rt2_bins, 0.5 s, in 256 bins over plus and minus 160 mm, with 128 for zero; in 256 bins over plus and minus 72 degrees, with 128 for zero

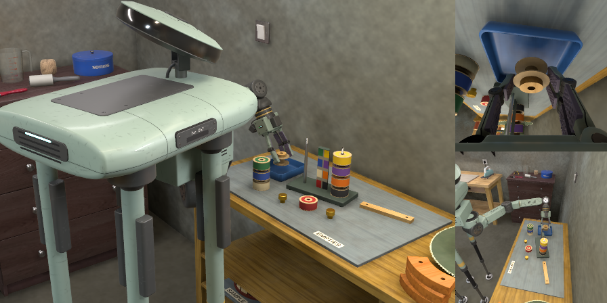R 816 145 73, -1 -50 -86, 100 -3 0, 55. Base. Camera -832 -916 866, 73 58 -37, 62 -79 0

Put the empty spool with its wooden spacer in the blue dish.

0 126 127 106 128 128 128 143 128 128 128
